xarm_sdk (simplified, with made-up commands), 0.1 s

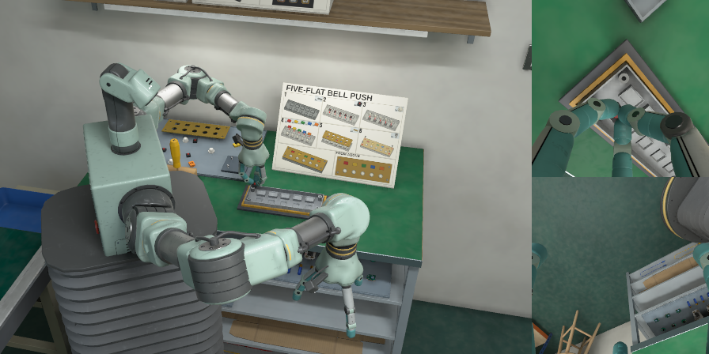R 384 -438 276, 0 0 -100, 0 100 0, 142, tips 0 -82 147, 71 41 147, -71 41 147. L 416 269 78, 6 8 -99, 64 77 10, 4, tips 0 6 145, 11 -4 147, -11 -4 147. Base. Camera -16 -1226 1254, 24 76 -60, 95 -30 0
right.set_servo_cartesian([383.7, -438.1, 275.9, 179.9, -0.1, 179.9])
right.set_gripper_position(850)
right.move_thumb(0.0, -81.8, 146.7)
right.move_index(70.7, 40.8, 146.7)
right.move_middle(-70.7, 40.8, 146.7)
left.set_servo_cartesian([415.6, 269.0, 77.8, 174.0, -0.1, 140.3])
left.set_gripper_position(23)
left.move_thumb(0.0, 6.2, 145.3)
left.move_index(11.4, -3.5, 147.5)
left.move_middle(-11.2, -3.6, 147.5)
base.move(0.0, 0.0, 0.0)

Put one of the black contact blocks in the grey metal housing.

right.set_servo_cartesian([383.4, -438.2, 275.9, 179.9, 0.0, 179.9])
left.set_servo_cartesian([422.4, 244.0, 61.7, 173.6, 0.1, 149.8])
left.set_gripper_position(0)
left.move_thumb(0.0, 5.4, 144.9)
left.move_index(3.7, -1.9, 144.3)
left.move_middle(-3.5, -1.9, 144.2)
base.move(0.1, -0.1, 0.0)
